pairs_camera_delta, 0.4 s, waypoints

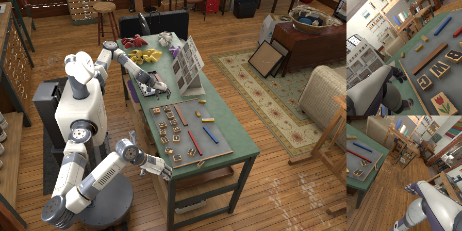R -77 255 1136, -3 71 70, 100 -3 7, 96, tips 15 -12 123, 21 106 124, 4 106 125, -13 107 122, -28 104 102. L -70 -122 1785, 8 68 73, -97 21 -8, 51, tips 15 -14 124, 24 -80 125, 7 -80 125, -10 -42 63, -22 -40 57. Base. Camera 1249, 3 -71 -70

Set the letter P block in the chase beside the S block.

R: position x=+0 y=+0 z=+0 rotation rx=+0.1 ry=+0.0 rz=+0.0 | L: position x=+17 y=+90 z=-92 rotation rx=-0.7 ry=+4.5 rz=+7.5 grip=+1 thumb thumb_x=+0 thumb_y=+0 thumb_z=+0 index index_x=+0 index_y=+0 index_z=+0 middle middle_x=+0 middle_y=+0 middle_z=+0 ring ring_x=+0 ring_y=+1 ring_z=+2 little little_x=+0 little_y=+0 little_z=+2
